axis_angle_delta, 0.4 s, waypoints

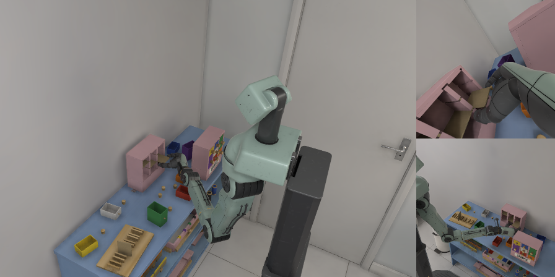R 613 -491 117, 94 -7 -33, -9 -100 -3, 47, tips 19 11 149, 20 101 150, 8 52 89, -14 49 80. Base. Camera -113 918 1375, 27 -77 -57, -92 -38 8

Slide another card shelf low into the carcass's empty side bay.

position: -2.9 1.4 0.1; gripper: 4.7; thumb: 0.0 0.0 0.0; index: 0.0 0.0 0.0; middle: 0.0 0.0 0.0; ring: 0.0 0.0 0.0
